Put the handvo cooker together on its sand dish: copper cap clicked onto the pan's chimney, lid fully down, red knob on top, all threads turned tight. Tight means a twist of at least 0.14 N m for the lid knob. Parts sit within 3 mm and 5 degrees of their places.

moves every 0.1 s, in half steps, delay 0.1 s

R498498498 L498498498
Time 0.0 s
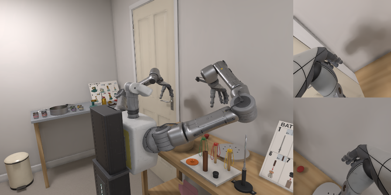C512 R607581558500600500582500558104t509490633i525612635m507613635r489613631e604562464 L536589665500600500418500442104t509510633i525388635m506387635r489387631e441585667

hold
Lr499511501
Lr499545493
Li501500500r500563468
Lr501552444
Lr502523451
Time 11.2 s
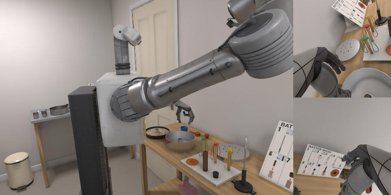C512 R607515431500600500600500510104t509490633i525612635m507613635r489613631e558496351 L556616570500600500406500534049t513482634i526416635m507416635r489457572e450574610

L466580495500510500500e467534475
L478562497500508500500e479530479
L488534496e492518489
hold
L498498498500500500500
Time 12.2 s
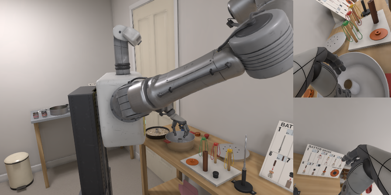C512 R607515431500600500600500510104t509490633i525612635m507613635r489613631e558496351 L549637569500600500409500542045t514480634i526419635m507419635r489457572e442583604

L500548502t501496500i500505500m500505500
L498538500i500505500m500505500
L496526499t501496500i500505500m500505500
L498512500t501496500i500505500m500505500
Li500505500m500502500
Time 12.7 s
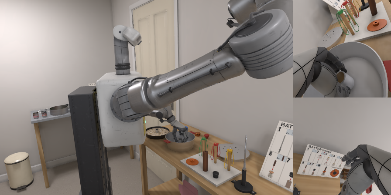C512 R607515431500600500600500510104t509490633i525612635m507613635r489613631e558496351 L549649570500600499409500542031t515474634i526427635m507426635r489457572e441588600

Lt500496499i500502499m500502499
Lt501483496i499507498m499508497r500500497
Lt503472491i498513496m499513495
Lt503469489i498515495m499515494r500500497
L498498498t503469489i498516495m499516494r500500497
Lt503469489r500500497
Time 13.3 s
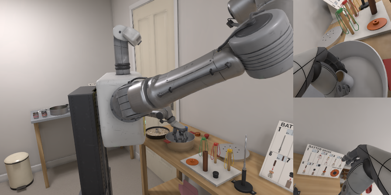C512 R607515431500600500600500510104t509490633i525612635m507613635r489613631e558496351 L549650570500600500409500542026t515471634i526429635m507429635r489457569e441588600

Lt503469489r500500497
Lt503469489m500515494r500499497
L491488509500496500500t503469488i497516495r500499497
L478468525500488500500t503469488r500499497
L464452547500480498500t503469489r500499497
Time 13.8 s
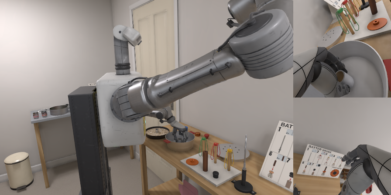C512 R607515431500600500600500510104t509490633i525612635m507613635r489613631e558496351 L548649571500600499409500540025t515471634i526430635m506429635r489456564e440588600

L449446565500472500500t502470489
L442448576500470500500t502470489r500499499e431456487
L441454580502470500500t502469489r500499499e432462481
L441458582502468500500t502469489e436460480
L441460582500468500500t502469489e443462479
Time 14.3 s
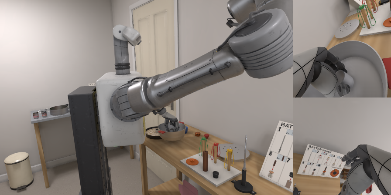C512 R606515431500600500600500510104t509490633i525612635m507613635r489613631e558496351 L535636590500600499401501517025t515470634i526429635m506429635r489454561e423576598

L438464584500468500500t502469489
L436470585502466502500t502470489
L436480583502464502500t502469489
L439494582502464500500t502469489
L451514565502466500500t502469489
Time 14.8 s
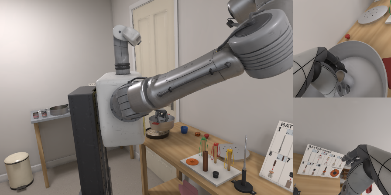C512 R607515431500600500600500510104t509490633i525612635m507613635r489613631e558496351 L518628613500600499401500485025t515470634i526429635m506429635r489454560e408568591

L469534542502472500500t501470489
L485534520500482500500t501470489
L495516505t501469489
Lt501469489
Lt501470489
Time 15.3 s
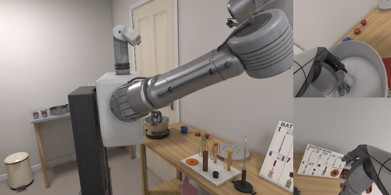C512 R607515432500600500600500510104t509490633i525612635m507613635r489613631e558496351 L511635624501600499406500465025t515470634i526429635m506429635r489454560e405574585

Lt501470489
Lt501470489
L498498498t501470489
L496504497502500500500t501470489
L495510495t501470489
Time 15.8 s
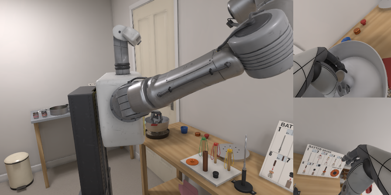C512 R607515431500600500600500510104t509490633i525612635m507613635r489613631e558496351 L511635624500600499406500465025t515470634i526429635m506429635r489454560e405574585

L497512495502500498500t500470489
L498514498t500470489
L498520498t500470489
L498524498t500470489
L498524498t500470489
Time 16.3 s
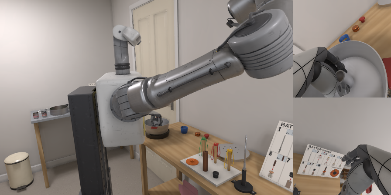C512 R607515431500600500600500510104t509490633i525612635m507613635r489613631e558496351 L511641623501600500406501465025t515470634i526429635m506429635r489454560e405578583

L498524498t500470489
L496514497t500470489
Lt500470489
Lt500470489
Lt500470489
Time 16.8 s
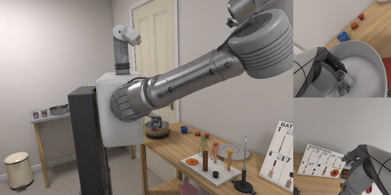C512 R607515431500600500600500510104t509490633i525612635m507613635r489613631e558496351 L511645623501600500406501465025t515470634i526429635m506429635r489454560e406581581

Lt499477492i498513496m500512495
L498500500500498500500t500492498i499504499m500504499
L498498500t500501500i500499500m500499500
L498498500500498500500
Li500499500m500499500
L498498498t500500499i500499500m500499500
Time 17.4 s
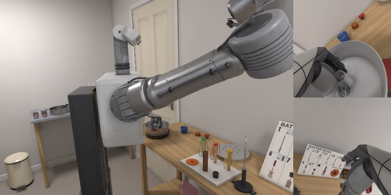C512 R607515431500600500600500510104t509490633i525612635m507613635r489613631e558496351 L510645623501600500407501464029t515473634i526428635m506428635r489454560e406582581

L498492498t500502500i500497500m500497500
L498466498500502500500t499506500i500493500m500493500r500501503
L500434498500504500500t499509500i500491500m500491500r500502506
L505408497500506500500t498510500i500490500m501490500r500503507
L513402496500508500500t499508500i500492500m501492500r500502507e502454529
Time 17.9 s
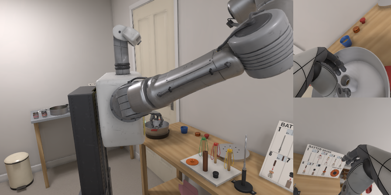C512 R607515431500600500600500510104t509490633i525612635m507613635r489613631e558496351 L511635623501600500406501465045t514480634i526419636m506419636r489456564e405577583

L548434489500510500500e536504532
L586474483500510500500r500500503e570530547
L604500482500510500500e587530554
L606514482500508500500e593530551
L606516480500508500500e596530545
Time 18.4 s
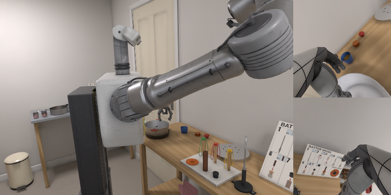C512 R607515431500600500600500510104t509490633i525612635m507613635r489613631e558496351 L530625620500600500403500474057t513486634i526413636m507413636r489457571e417576594

L605516478500510500500r500500501e599532538
L605514478500510498500
L604514480500508498500
L604516480500508498500
L606516480500508498500
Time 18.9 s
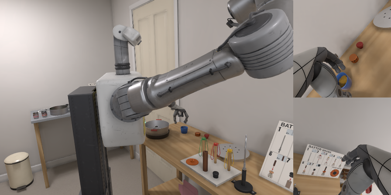C512 R607515431500600500600500510104t509490633i525612635m507613635r489613631e558496351 L560630615500600500402500482057t513486634i526413636m507413636r489457572e444583604

L607516478500508498500
L602518479500510498500
L584522483500508498500
L559526485500504498500
L528518490
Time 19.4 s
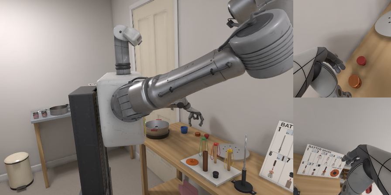C512 R607515431500600500600500510104t509490633i525612635m507613635r489613631e558496351 L586636610499600500401499490057t513486634i526413636m507413636r489457572e472589605

L507504495500502498500
hold
hold
L496522497t500498500i500502500m500502500
L497544495t501495500i500505500m500505500
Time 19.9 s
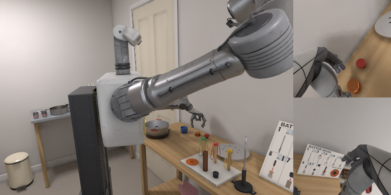C512 R606515431500600500600500510104t509490633i525612635m507613635r489613631e557496351 L589638610500600500400500491057t513486634i526413636m507413636r489457572e475591604

L496550497i500505500m500505500
L496544497t501496500i500505500m500505500
L498536498t501496500i500505500m500505500
L498524498i500505500m500505500
L498512498t501497501i500506500m500505500
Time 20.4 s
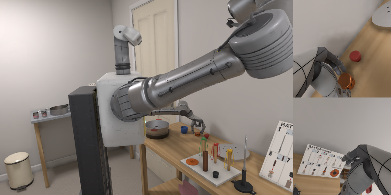C512 R607515431500600500600500510104t509490633i525612635m507613635r489613631e558496351 L588651609500600500400500491043t514480634i526421636m507421635r489457572e475597601

Lt500497501i500506500m500505500
L498498498t501496500i500506500m500505500
Lt500499500i500503500m500506500
Lt501491498i499503499m500503499r500500499
Lt502478495i499508498m500507497r500500497
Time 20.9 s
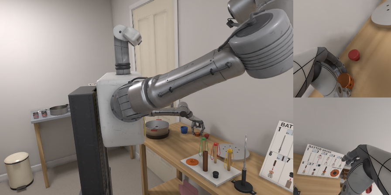C512 R607515431500600500600500510104t509490633i525612635m507613635r489613631e558496351 L588652609500600500400500491036t514479635i526427636m507427636r489457572e475598600

Lt503468491i498513496m499512495
Lt502476494i499511497m499510496r500500497
Lt502476494i498513497m500512496r500500497
Lt502476494r500500497
Lt502476494r500499497
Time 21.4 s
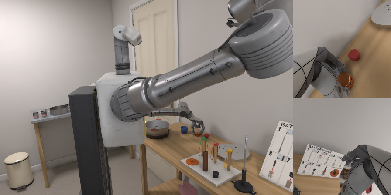C512 R607515431500600500600500510104t509490633i525612635m507613635r489613631e558496351 L588652609500600500400500491032t514475634i526427636m507426635r489457567e475598600

Lt502476493i498513496r500499497
L498496498t502476493r500499497
Lt502476493r500499497
Lt502476494
Lt502475493r500499498
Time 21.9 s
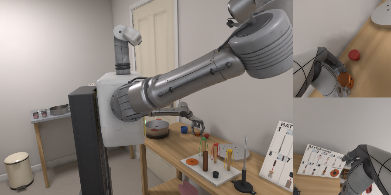C512 R607515431500600500600500510104t509490633i525612635m507613635r489613631e558496351 L588652609500600500400500491032t514476634i526427636m507427635r489455562e475598600

L498480500500498500500t502474493m499512495r500499499
L494448499500496502500t502473492i498513496r500498499
L482422501499494504500t502473492
L463408504499492504500t502472492i498514496m500513495
L442410507499490504500t503469490i498516495m500514494
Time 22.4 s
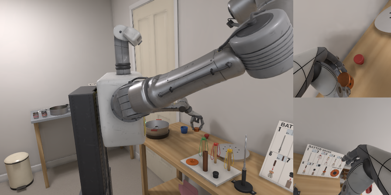C512 R607515431500600500600500510104t509490633i525612635m507613635r489613631e558496351 L586640610498600500401498487032t514475634i526427635m507427635r489453560e474593603

L421426512499490506500t503466489i498517495m499515494
L404448516497490508500t503466489
L396466518497490508500t503467489e416468505
L392482520499490506500t503467489
L390496519499492506500t503467489
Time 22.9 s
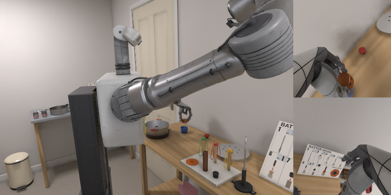C512 R606515431500600500600500510104t509490633i525612635m507613635r489613631e558496351 L562624614494600498403494478032t514475634i526427635m506427635r489453560e455582608

L390504517499492506500t502467489
L392508518497492506500t502467489
L396510518497492506500t502467489
L400510517499492506500t502467489
L404512516499494506500t502467489
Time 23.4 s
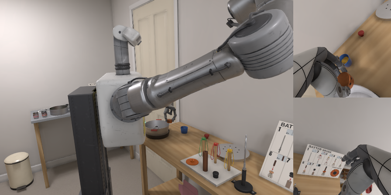C512 R606515431500600500600500510104t509490633i525612635m507613635r489613631e558496351 L534626620491599496405490471032t514475634i526427636m506427635r489453560e429577601

L411516514499494504500t502467489
L423520512499494504500t502467489
L438526511499496504500t502467489
L459522506499496504500t502467489
L482510501500498502500t502467489i497518494
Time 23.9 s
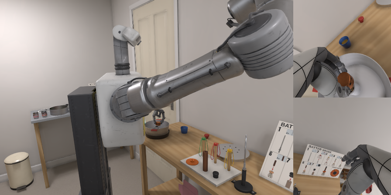C512 R606515431500600500600500510104t509490633i525612635m507613635r489613631e558496351 L513632624488599495407487466032t514475634i526427636m506427635r489453560e413575592

L494500499t502467489
Lt502467489
Lt502467489
L500500498t501467489
L500504498t501467489m501515494
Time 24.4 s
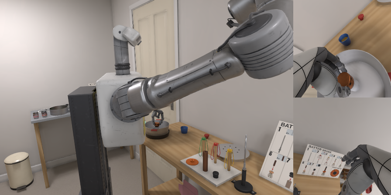C512 R607515431500600500600500510104t509490633i525612635m507613635r489613631e558496351 L512633624487599495407486465032t514475634i526427635m506427635r489453560e411575590

L500506498502500500500t501467489
L500506498t501467489
L496504497t501467489m499515494
L491502495t501467489
L489500494501500496500t501467489
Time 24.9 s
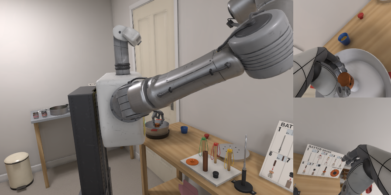C512 R607515431500600500600500510104t509490633i525612635m507613635r489613631e558496351 L512635624487599495407486465032t514475634i526427635m507427635r489453560e412576590

L491500495504500490500t501467489
L495502495506500485500t501467489
L494504497507500483500t501467489
L494504497504500484500t501467489
L496502497503500492500t501467489
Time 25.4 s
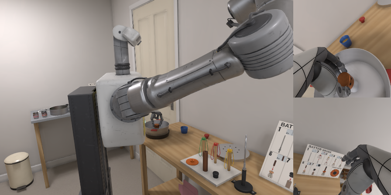C512 R606515431500600500600500510104t509490633i525612635m507613635r489613631e558496351 L511636623498600499406498465032t514475634i526427635m507427635r489453560e407580583

Lt501467489
Lt501467489
Lt501467489
L498502498t501467489
L498510498t501467489
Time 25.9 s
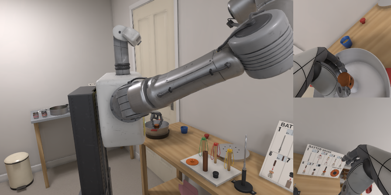C512 R607515431500600500600500510104t509490633i525612635m507613635r489613631e558496351 L511637623500600500406500465032t514475634i526428635m507427635r489453560e406581581

L498518498t501467489
L498520498t501467489
L498522498t501467489i497517495
L498522498t504466489
L498514498t504466489
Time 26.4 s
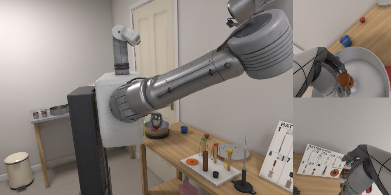C512 R606515431500600500600500510104t509490633i525612635m507613635r489613631e558496351 L511638623500600501406500465032t514476634i526428635m507428634r489453560e407583581

L498504498t504465489i498516495
L498496498t504466489
L498490498t504466489
L498488498t504466489
Lt504466489
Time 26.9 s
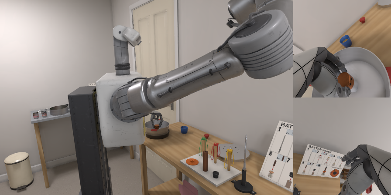C512 R607515432500600500600500510104t509490633i525612635m507613635r489613631e558496351 L511638623500600500406500465032t514476634i526428635m507427635r489453560e406582581

Lt504466489m499515494
Lt504466489
Lt504466489
Lt504466489m500515494
L498500498t504466489
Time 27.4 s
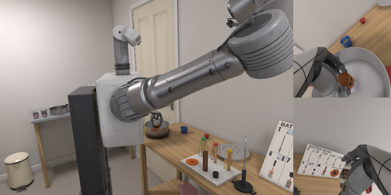C512 R607515431500600500600500510104t509490633i525612635m507613635r489613631e558496351 L511637623500600500406500465032t514475634i526428635m506427635r489453560e406582581

L498504498t504466489
L498504498t504466489
Lt504466489
Lt504466489
Lt504467489
Lt503471492i498514496m500513495
L498498498t501488498i499506499m500506499
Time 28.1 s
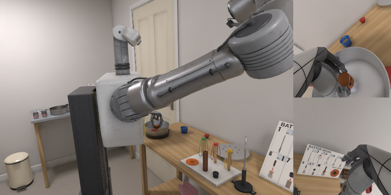C512 R607515431500600500600500510104t509490633i525612635m507613635r489613631e558496351 L511638623500600500406500465032t514475634i526428635m506427635r489453560e406582581

L498496498500498500500t500501500i500499500m499500500
Lm500499500
Li500499500
Lt500500499m500499500
L498496498t500501500i500498500m500498500
L498472498500498500500t499505500i500493500m500494500r500501502
L500442498500496500500t499507500i499490500m500491500r500503506
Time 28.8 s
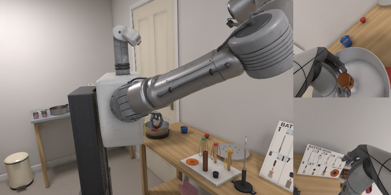C512 R607515431500600500600500510104t509490633i525612635m507613635r489613631e558496351 L511638623500600500407500464037t514478634i526425636m506425635r489453560e406582581

L517430493500494500500t499504500i499493500r500503507
L543434484500494500500t500501500m501496500r500502507
L572460477500494500500r500501505
L591492472500492500500t500499500
L600508469500492500500r500500502
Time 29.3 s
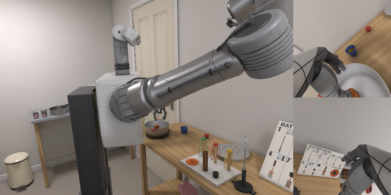C512 R606515431500600500600500510104t509490633i525612635m507613635r489613631e558496351 L520623620500600500409500459051t513483634i526416636m507416636r489457569e412580588

L600510467500494498500
L600510467500494498500
L598510467500492498500
L598510467500492498500
L600510467500494500500
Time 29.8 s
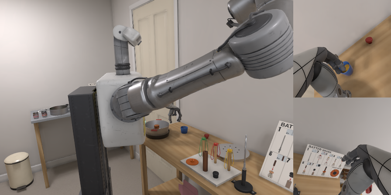C512 R607515431500600500600500510104t509490633i525612635m507613635r489613631e558496351 L549627612500600500412500453051t513483634i525416636m507416636r489457571e439592597

L600510469500494500500
L600510469500494498500
L598510467500494498500
L598510467500492498500
L598510467500492498500
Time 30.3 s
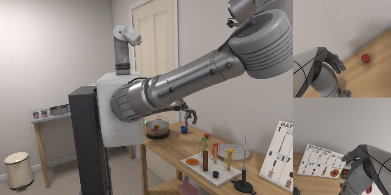C512 R607515431500600500600500510104t509490633i525612635m507613635r489613631e558496351 L577630604499600500415499447051t513483634i525416636m507416636r489457571e469601597

L598510469500494498500
L581516472500496498500
L560522479500496498500
L530516488
L507504497
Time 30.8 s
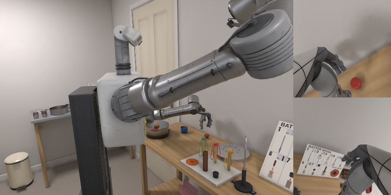C512 R607515431500600500600500510104t509490633i525612635m507613635r489613631e558496351 L601635596499600499418499442051t513483634i525416636m507416636r489457571e494606590

hold
L496498499
hold
hold
hold
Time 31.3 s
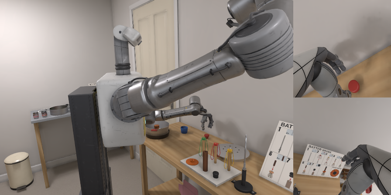C512 R606515431500600500600500510104t509490633i525612635m507613635r489613631e557496351 L602636596500600499418500442051t513483634i525416636m507416636r489457571e495607589

L498500500
hold
hold
L496520497t500499500i500501500m500501500
L497542495t501495500i500505500m500505500
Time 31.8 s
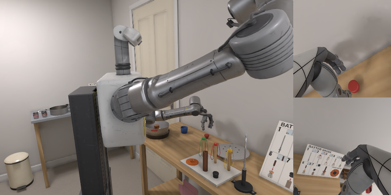C512 R607515431500600500600500510104t509490633i525612635m507613635r489613631e557496351 L602636596500600499418500442051t513483634i525416636m507416636r489457571e495607589

L499548496
L498544498t501495500i500505500m500505500
L498536500t501496500i500505500m500505500
L498526498t501496500i500506500m500505500
L496512497t501496500i500506500m500505500
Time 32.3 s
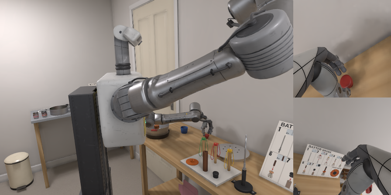C512 R607515431500600500600500510104t509490633i525612635m507613635r489613631e558496351 L602648595500600499418500442038t514477634i525423636m507422636r489457571e493610586

Lt501496500i500506500m500506500
L498498500t501496500i500506500m500506500
Lt500499500i500501500m500501500
Lt501487497i499505498m499505497r500500499
Lt502475492i498511496m499510495r500500497
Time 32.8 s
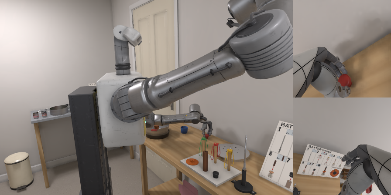C512 R607515431500600500600500510104t509490633i525612635m507613635r489613631e558496351 L602650595500600499418500442029t514475634i526430636m507428636r489457571e492611585

Lt503467488i498516494m499515493
Lt503469489r500500497
L499494496t503469489i498517494m500516494r500500497
L505480479500502500500t503469489i497516495r500500497
L515464456500506500500t503469489r500499497
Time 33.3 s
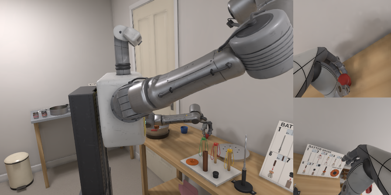C512 R607515431500600500600500510104t509490633i525612635m507613635r489613631e558496351 L602650595500600499418500442026t515471634i526430635m507429635r489457567e493611585

L525460433502508500500t503469489r500499497
L531462416500510500500t503469489r500499497
L533468406500512500500t503469489m499515494r500499497e550500475
L533470406500512500500t503469489
L533474408500512500500t503469489r500499498
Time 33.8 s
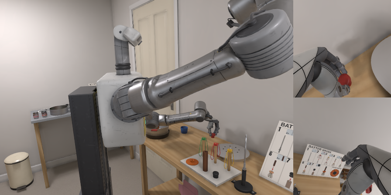C512 R607515431500600500600500510104t509490633i525612635m507613635r489613631e558496351 L609641576500600500414500449026t515472634i525430635m507429635r489455562e502612581

L533476408498512500500t503469489r500499499
L532480410498512500500t503469489r500499499
L530484414500510500500t503469489
L527490419500510500500t502469489
L526498425498510500500t502469489e542498466
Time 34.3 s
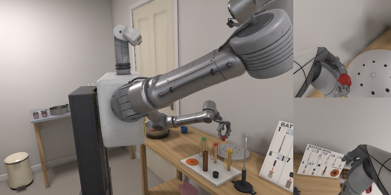C512 R607515431500600500600500510104t509490633i525612635m507613635r489613631e558496351 L618635552500600500409500458026t515471634i525430635m507429635r489454560e516612570

L521510441498508500500t502469489e531498472
L515520458500508500500t502469489
L505516479t502469489
Lt502469489
Lt502469489
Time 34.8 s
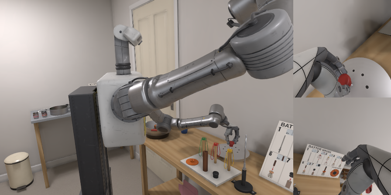C512 R607515431500600500600500510104t509490633i525612635m507613635r489613631e557496351 L624638537500600500406500465026t515471634i525430635m507429635r489454560e522613564

Lt502469489
L498498500t502469489
Lt502469489
L498502500t502469489
L498506500t502469489
L498510500500500498500t502469489
